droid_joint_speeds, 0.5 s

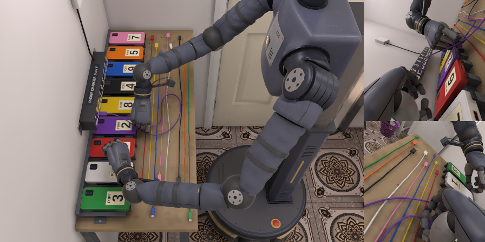R joints 36 4 -43 66 57 -69 -61, 523 49 20, 5 0 -100, -2 100 0, 0, tips 17 38 106, 19 50 109, 7 45 63, -10 43 55, -22 42 50. L joints 31 35 -39 61 136 -48 -134, 632 195 80, 64 -42 -64, 2 85 -53, 1, tips 17 -35 106, 18 -58 108, 6 -43 74, -10 -40 66, -21 -39 59. Torso joints 821. Base. Camera 368 805 1144, 2 -58 -82, -100 -3 0

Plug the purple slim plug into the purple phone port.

[0.05, -0.03, 0.01, -0.10, 0.02, 0.01, -0.05, 1.00, 0.000, 0.007, -0.003, 0.000, -0.006, -0.003, 0.000, 0.000, 0.000, 0.000, 0.000, 0.000, 0.000, 0.000, 0.000, 0.01, -0.01, 0.00, -0.02, 0.00, -0.01, 0.00, 1.00, 0.000, 0.000, 0.000, 0.000, 0.000, 0.000, 0.000, 0.000, 0.000, 0.000, 0.000, 0.000, 0.000, 0.000, 0.000, 0.000, 0.000, 0.000, 0.000]
